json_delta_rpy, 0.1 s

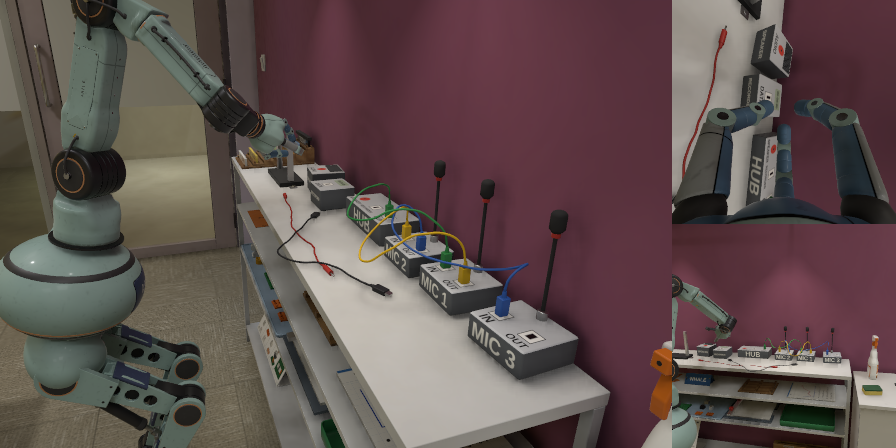R 439 -49 182, 67 58 -47, 71 -32 62, 28, tips 0 -22 147, 19 11 147, -19 11 147. Base. Camera 175 -1228 424, 29 89 -35, 95 -31 0

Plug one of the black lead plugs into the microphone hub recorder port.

{"arm": {"position": {"x": 4.5, "y": -18.7, "z": -10.3}, "rotation": {"roll": 1.1, "pitch": 2.3, "yaw": 0.0}}}
